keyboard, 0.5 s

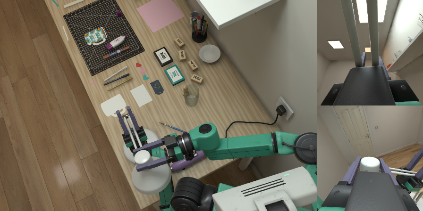R -158 989 265, -96 12 -27, -22 34 91, 55. L -217 1008 438, -19 -86 48, 92 1 38, 26. Camera 1423, -9 91 41, 100 10 0

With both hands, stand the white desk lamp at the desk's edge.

R> z25 L> a1 z53
